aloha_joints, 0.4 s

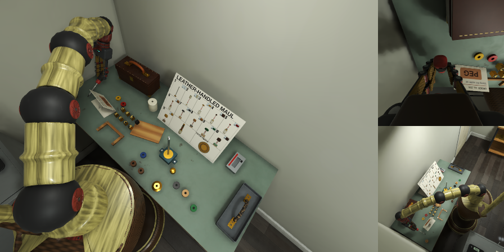R joints -18 65 15 37 17 79 38, 723 305 87, -33 19 -92, -43 -90 -3, 31. Torso joints 234. Base. Camera 54 -276 886, 50 0 -87, 20 -97 12
[-0.310, 1.128, 0.263, 0.648, 0.291, 1.376, 0.656, 0.24, 0.234, 0.000, 0.000, 0.000]

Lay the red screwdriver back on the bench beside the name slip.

[-0.319, 1.056, 0.358, 0.726, 0.239, 1.131, 0.642, 0.22, 0.234, 0.000, 0.000, 0.000]
